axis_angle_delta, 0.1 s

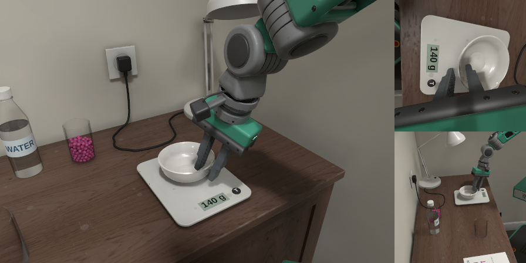R 378 323 57, 13 29 -95, 39 86 32, 25. Camera -94 237 411, 85 19 -49, 22 -98 0

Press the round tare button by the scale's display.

position: -0.3 -0.8 1.7
